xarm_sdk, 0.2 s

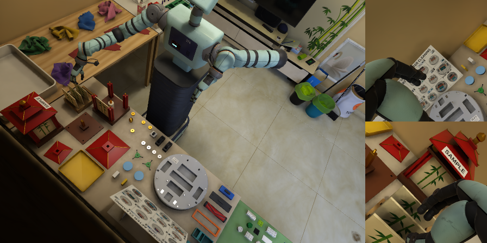R 545 -365 210, -1 1 -100, 100 2 -1, 28, tips 13 19 104, 19 60 105, 6 60 105. L 365 292 555, 1 0 -100, -100 -1 -1, 81, tips 13 10 103, 18 -89 104, 3 -90 105. Base. Camera 993 457 1320, -51 -15 -85, -59 78 22
right.set_servo_cartesian([544.8, -364.7, 210.4, -179.6, -0.4, 91.1])
right.set_gripper_position(293)
right.move_thumb(13.2, 19.3, 104.3)
right.move_index(19.5, 59.7, 105.4)
right.move_middle(5.6, 59.7, 105.0)
left.set_servo_cartesian([364.9, 292.3, 555.3, -179.6, -0.1, -89.7])
left.set_gripper_position(850)
left.move_thumb(12.7, 10.4, 103.3)
left.move_index(17.8, -89.0, 104.3)
left.move_middle(3.5, -89.5, 105.2)
base.move(0.0, 0.0, 0.0)

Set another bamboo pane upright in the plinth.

right.set_servo_cartesian([544.6, -372.4, 188.5, -180.1, -0.1, 90.3])
right.set_gripper_position(289)
right.move_thumb(13.3, 19.2, 104.4)
right.move_middle(5.6, 59.8, 104.9)
left.set_servo_cartesian([365.1, 292.9, 555.1, -179.6, -0.1, -89.7])
